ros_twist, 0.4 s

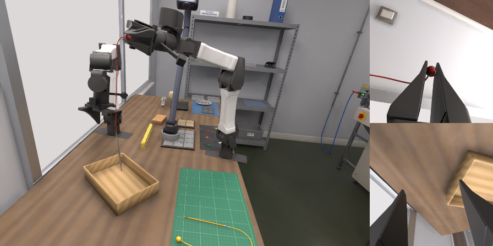R 258 -204 151, 16 -2 -99, 6 100 -1, 75. L 469 10 498, 90 -43 10, 0 23 97, 12. Camera 963 272 511, -90 -19 -38, -24 97 9

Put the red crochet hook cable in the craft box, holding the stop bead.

right_twist: {linear: {x: 0.000, y: 0.000, z: 0.000}, angular: {x: 0.00, y: 0.00, z: 0.00}}
right_gripper: {position: 0.075}
left_twist: {linear: {x: 0.000, y: 0.000, z: 0.000}, angular: {x: 0.00, y: 0.00, z: 0.00}}
left_gripper: {position: 0.010}
